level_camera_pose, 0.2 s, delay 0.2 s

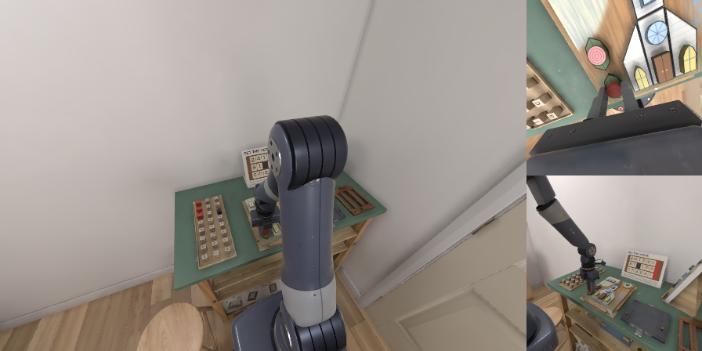R 8 647 403, 0 100 0, 98 0 22, 27. Base. Camera 702, 0 65 76, 100 0 0
R502662351500600500598500522027 B500500500

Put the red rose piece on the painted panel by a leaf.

R502663350500600500599500514000
